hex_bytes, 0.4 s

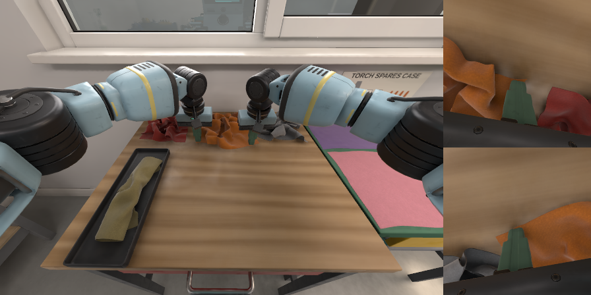R 109 354 430, -1 99 11, -100 0 -6, 0. L -87 354 447, -1 99 11, -100 -1 0, 0. Base. Head 0 42. Camera 1148, 0 67 74, 100 0 0

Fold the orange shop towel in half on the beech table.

91D7CE7E6804859841FFF93684C7E57FE85B805FFF800800800800800
